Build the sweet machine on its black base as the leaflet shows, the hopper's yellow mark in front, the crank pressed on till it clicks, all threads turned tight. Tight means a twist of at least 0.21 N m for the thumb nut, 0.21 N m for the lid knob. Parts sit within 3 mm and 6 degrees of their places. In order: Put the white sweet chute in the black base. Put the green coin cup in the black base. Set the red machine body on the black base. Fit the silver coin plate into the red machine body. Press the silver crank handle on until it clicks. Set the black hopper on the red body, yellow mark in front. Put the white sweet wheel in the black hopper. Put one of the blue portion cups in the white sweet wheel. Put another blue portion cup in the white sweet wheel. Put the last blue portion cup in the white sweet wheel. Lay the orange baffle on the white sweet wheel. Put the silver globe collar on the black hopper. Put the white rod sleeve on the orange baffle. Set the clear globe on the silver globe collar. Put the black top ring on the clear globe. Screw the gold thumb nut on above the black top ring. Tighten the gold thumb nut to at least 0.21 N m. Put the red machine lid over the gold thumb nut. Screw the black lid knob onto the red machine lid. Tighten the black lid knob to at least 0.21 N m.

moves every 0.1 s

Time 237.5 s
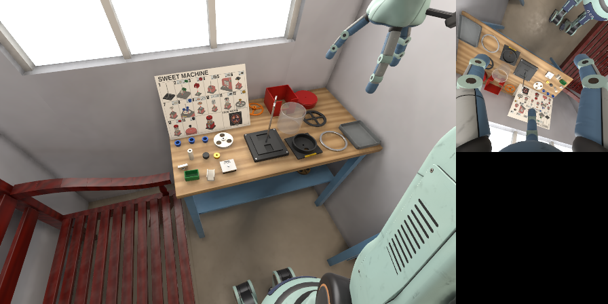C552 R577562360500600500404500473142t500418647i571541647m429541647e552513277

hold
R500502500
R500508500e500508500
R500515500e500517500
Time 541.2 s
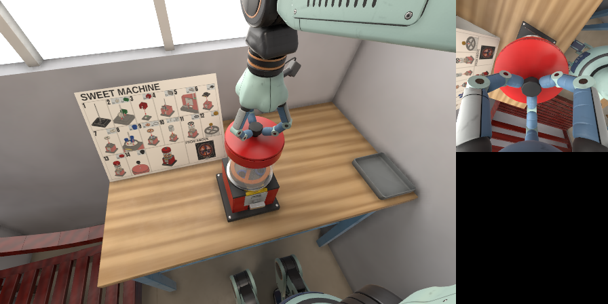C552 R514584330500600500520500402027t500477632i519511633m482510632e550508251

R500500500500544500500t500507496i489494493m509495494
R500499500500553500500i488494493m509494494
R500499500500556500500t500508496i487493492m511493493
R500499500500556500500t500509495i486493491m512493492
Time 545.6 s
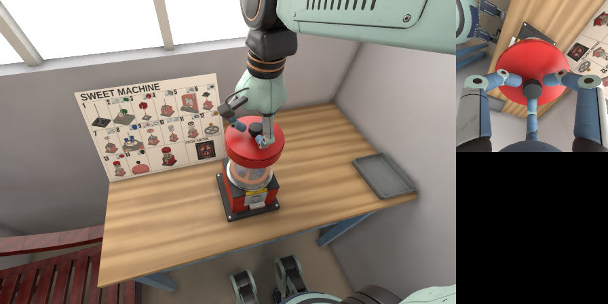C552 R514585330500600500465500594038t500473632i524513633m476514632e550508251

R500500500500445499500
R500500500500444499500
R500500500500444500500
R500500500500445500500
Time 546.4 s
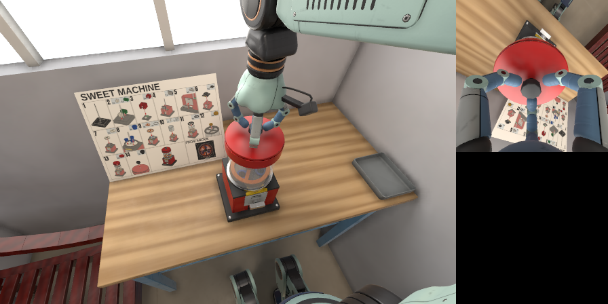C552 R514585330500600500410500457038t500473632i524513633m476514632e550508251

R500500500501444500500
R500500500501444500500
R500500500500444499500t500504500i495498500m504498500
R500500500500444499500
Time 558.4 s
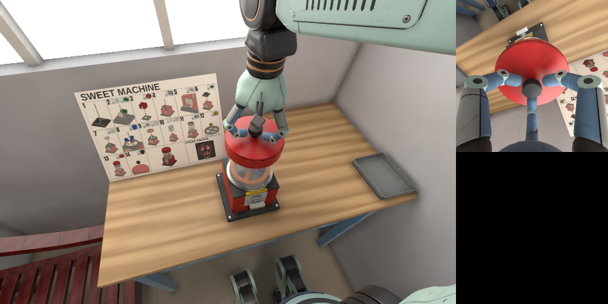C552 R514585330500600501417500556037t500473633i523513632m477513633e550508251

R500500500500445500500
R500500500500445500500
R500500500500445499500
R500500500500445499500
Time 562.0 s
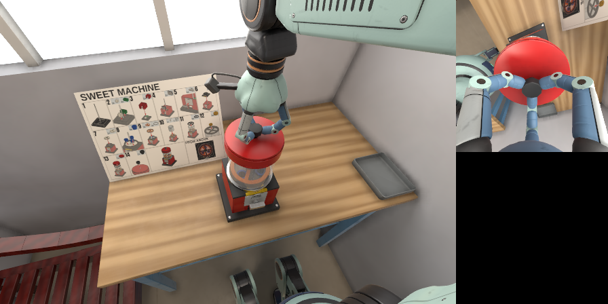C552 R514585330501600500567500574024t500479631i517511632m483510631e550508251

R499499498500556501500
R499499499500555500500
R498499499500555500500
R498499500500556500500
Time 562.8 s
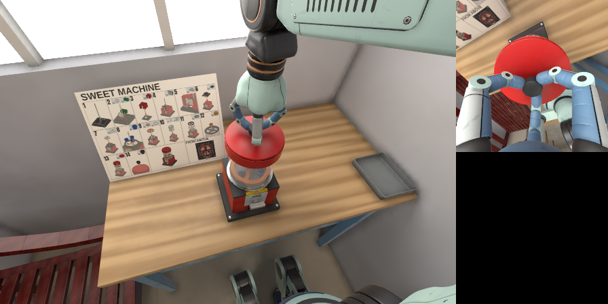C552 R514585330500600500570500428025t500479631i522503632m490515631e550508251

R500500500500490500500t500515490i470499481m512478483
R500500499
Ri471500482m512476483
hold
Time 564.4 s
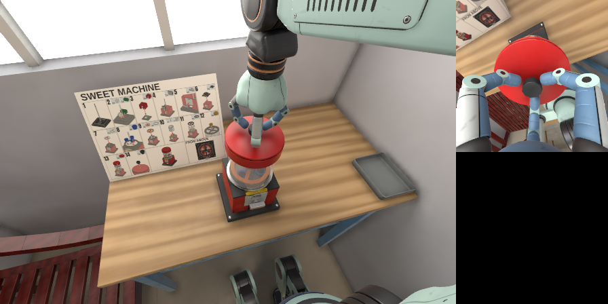C552 R514585330500600500576501435036t500472632i524509632m482517632e550508251

Rt500494501i506508501m490501501
Rt500499500i501504501m496499501
hold
R500499500
R500489499
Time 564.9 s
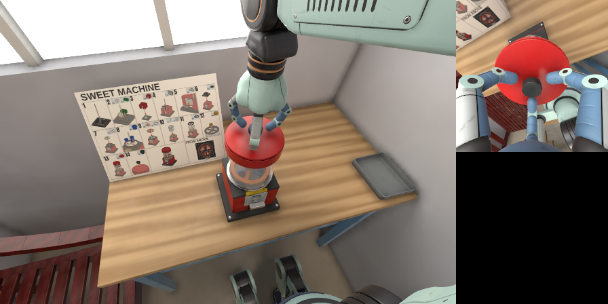C552 R514585330500600500576501435051t500467634i529517634m472517634e550508251

R500478496
R503472485500497500500
R507470473500495500500t500499502i504502505m496502505
R510469464500493500500t500492510i512507512m487507512
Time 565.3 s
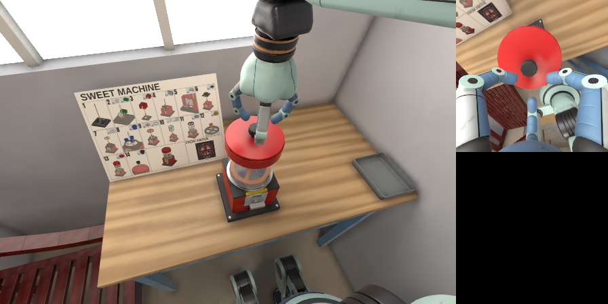C552 R516574324500600501578501438052t500466634i530517635m471517635e553507244

R511469461499492500500t500476512i518511511m482510511
R510471463499493499500i517510507m483509507
R509474468499494499500
R507480475499495500500m495503501
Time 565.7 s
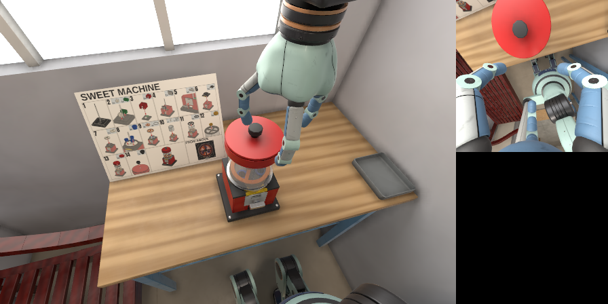C552 R520561308500600501584501446096t500444647i549528646m452528646e562509231

R505487484499497500500
R502494492t500499500
hold
hold
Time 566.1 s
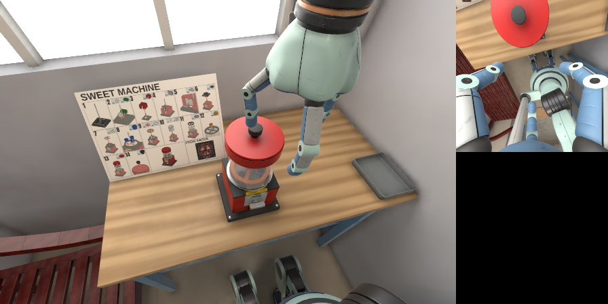C552 R521557304500600500586500449100t500442647i550529646m450529647e564509228

R500500500500500500500
hold
hold
hold
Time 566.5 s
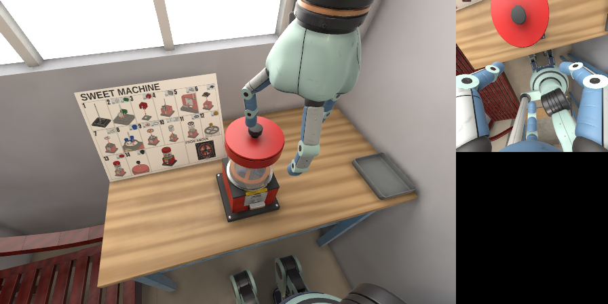C552 R521557304500600501586500449100t500442647i550529646m450529647e564509228

hold
hold
hold
hold
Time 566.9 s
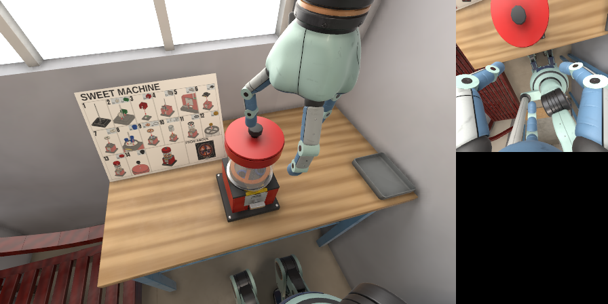C552 R521557304500600500586500449100t500442647i550529646m450529647e564509228

hold
hold
hold
hold
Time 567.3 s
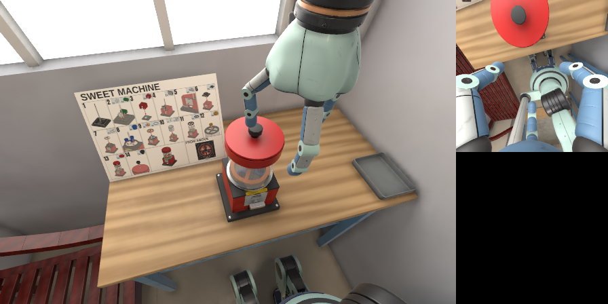C552 R521557304500600500586500449100t500442647i550529646m450529647e564509228

done
